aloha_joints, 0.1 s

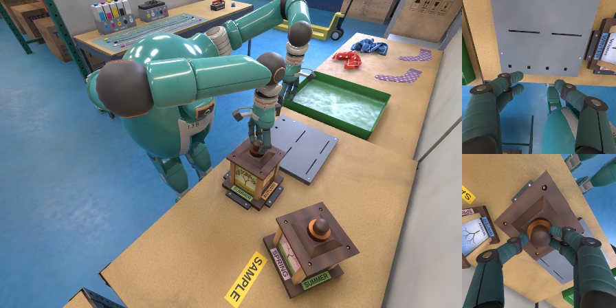R joints 123 47 -91 97 -64 81 110, 434 -38 187, 0 0 -100, -80 60 0, 31, tips 0 -25 145, 12 25 147, -12 22 146. L joints 110 84 -83 123 -69 86 -28, 373 242 176, 0 -1 -100, 1 -100 1, 49, tips 0 34 145, 12 -33 146, -12 -33 147. Torso joints 471. Base. Camera 658 -465 647, -42 54 -73, 78 62 1
[1.928, 1.473, -1.441, 2.144, -1.207, 1.509, -0.495, 0.39, 0.000, 0.034, 0.145, 0.012, -0.033, 0.146, -0.012, -0.033, 0.147, 2.148, 0.812, -1.584, 1.698, -1.120, 1.422, 1.911, 0.25, 0.000, -0.025, 0.145, 0.012, 0.025, 0.147, -0.012, 0.022, 0.146, 0.471, 0.000, 0.000, 0.000]

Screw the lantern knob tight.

[1.926, 1.473, -1.442, 2.144, -1.207, 1.508, -0.495, 0.39, 0.000, 0.033, 0.145, 0.012, -0.033, 0.146, -0.012, -0.033, 0.147, 2.107, 0.808, -1.528, 1.695, -1.154, 1.458, 1.415, 0.25, 0.000, -0.026, 0.145, 0.012, 0.024, 0.147, -0.012, 0.024, 0.146, 0.472, 0.000, 0.000, 0.000]
